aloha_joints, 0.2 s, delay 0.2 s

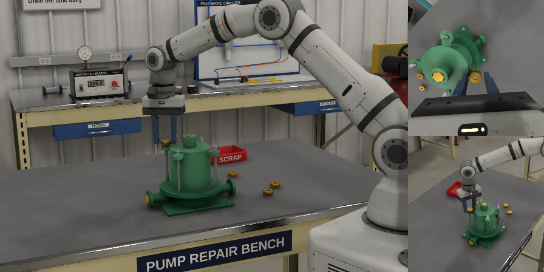R joints -14 43 70 0 68 -117, 697 155 174, 0 -1 -100, 76 65 -1, 37. Torso joints 569. Camera -557 1069 544, 74 -63 -23, -65 -76 -2
[-0.241, 0.745, 1.219, -0.009, 1.180, -2.036, 0.34, 0.569]

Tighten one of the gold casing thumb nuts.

[-0.240, 0.747, 1.217, -0.009, 1.180, -2.084, 0.16, 0.569]
